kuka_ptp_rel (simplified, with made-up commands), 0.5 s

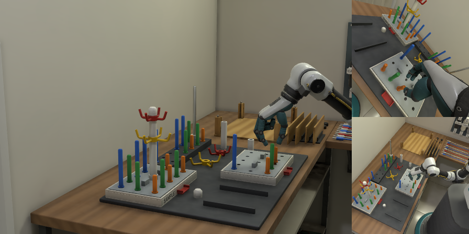R joints -7 18 135 10 -94 16, 360 -280 115, -6 0 -100, 99 -9 -6, 26, tips 15 26 124, 24 68 125, 7 68 125, -10 40 66, -21 39 60. Torso joints 440. Base. Camera 678 1271 541, -1 -98 -22, -100 1 0

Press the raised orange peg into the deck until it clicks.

PTP_REL {A1 5.48, A2 -1.18, A3 -4.16, A4 1.28, A5 -6.31, A6 -1.50}
GRIP(26.3)
